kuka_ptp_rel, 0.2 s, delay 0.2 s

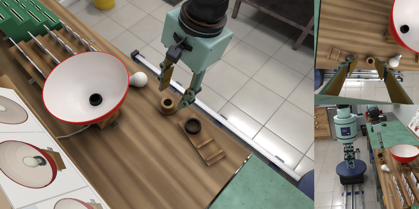R joints -24 48 102 19 20 100, 790 377 144, 12 18 -98, 99 -7 11, 68. Torso joints 224. Camera 558 629 670, 39 -31 -86, -70 -71 -7

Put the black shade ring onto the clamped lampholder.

PTP_REL {A1 -1.31, A2 1.11, A3 0.46, A4 -4.47, A5 1.25, A6 -1.59}
